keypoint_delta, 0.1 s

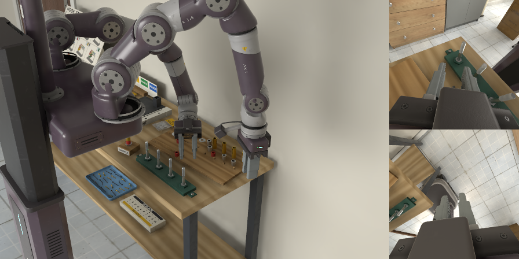R 151 770 1061, -1 100 0, 29 0 -96, 20. L -21 916 1359, 1 50 -87, -100 2 0, 33. Base. Camera 1749, 0 52 86, 100 0 0

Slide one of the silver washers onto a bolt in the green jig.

R500500500 L485497512535508499533509516 B500500500
